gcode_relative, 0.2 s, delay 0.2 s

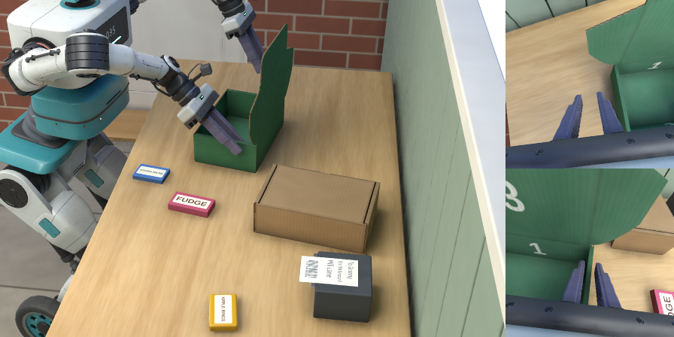R 534 -102 851, 73 1 -69, 2 -100 0, 20. L 489 219 915, 47 1 -88, 3 -100 0, 30. Base. Camera 1068 -1587 1869, -26 78 -57, 95 32 1

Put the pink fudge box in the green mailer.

T1 G91 G1 X-14.4 Y0.0 Z19.7 A0.1 B6.3 C0.0 S30.4
